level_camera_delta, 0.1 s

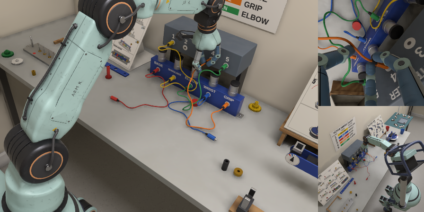R 212 539 915, 17 96 21, 59 -27 76, 26, tips 0 -39 147, 11 6 148, -11 5 148. Base. Camera 729, 5 64 77, 100 -8 0

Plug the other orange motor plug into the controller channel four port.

R500500500500500500484t500500501i491495497m508496498
